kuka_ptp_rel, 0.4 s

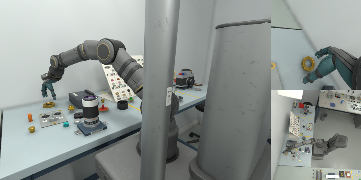R joints -17 43 4 63 -4 37 3, 635 220 62, -1 0 -100, 94 33 0, 74, tips 13 -4 105, 20 83 105, 6 83 105. Torso joints 461. Base. Camera -224 351 314, 73 -62 -27, -65 -76 2

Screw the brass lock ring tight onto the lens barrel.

PTP_REL {A1 0.87, A2 2.53, A3 0.46, A4 -3.49, A5 0.40, A6 1.06, A7 -1.42}
GRIP(73.9)
